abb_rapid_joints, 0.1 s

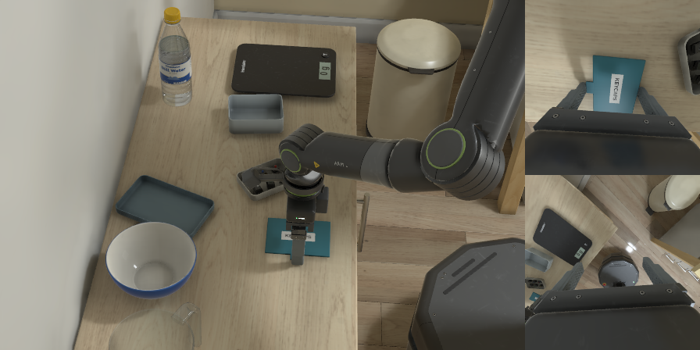R joints 56 -18 62 -5 -116 24, 599 25 277, 0 0 -100, 0 -100 0, 110. L joints -24 49 89 51 -65 38, 230 547 13, 0 0 -100, 71 -70 0, 95. Torso joints 793. Camera -496 1286 1172, 53 -48 -70, -65 -76 2
T_ROB_R: MoveAbsJ [55.9,-18.0,62.2,-5.2,-115.7,24.1], vmax, fine, tool0;
T_ROB_R: g_MoveTo 110.0;
T_ROB_L: MoveAbsJ [-24.4,49.4,88.8,51.2,-65.4,37.8], vmax, fine, tool0;
T_ROB_L: g_MoveTo 95.0;
Set_torso [793.0];

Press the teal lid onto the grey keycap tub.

T_ROB_R: MoveAbsJ [55.9,-18.0,62.3,-5.2,-115.7,24.1], vmax, fine, tool0;
T_ROB_L: MoveAbsJ [-25.6,51.4,91.5,52.2,-65.9,39.9], vmax, fine, tool0;
T_ROB_L: g_MoveTo 84.0;
